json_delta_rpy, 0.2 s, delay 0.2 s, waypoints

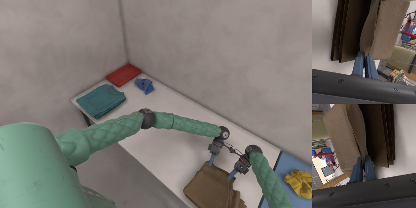R 740 -273 75, -71 17 -68, 69 0 -72, 7. L 742 -146 76, -70 -17 -69, -70 0 71, 6. Base. Camera 169 -190 1124, 51 45 -73, 66 -75 0

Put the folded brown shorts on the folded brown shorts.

{"right": {"position": {"x": 5.6, "y": -0.4, "z": -20.0}, "rotation": {"roll": 0.0, "pitch": 0.7, "yaw": -0.1}, "grip": 0.07}, "left": {"position": {"x": 5.6, "y": -0.4, "z": -22.0}, "rotation": {"roll": 0.1, "pitch": 0.9, "yaw": 0.0}}, "base": {"forward": 0.2, "left": 0.1, "turn_left": 0.0}}
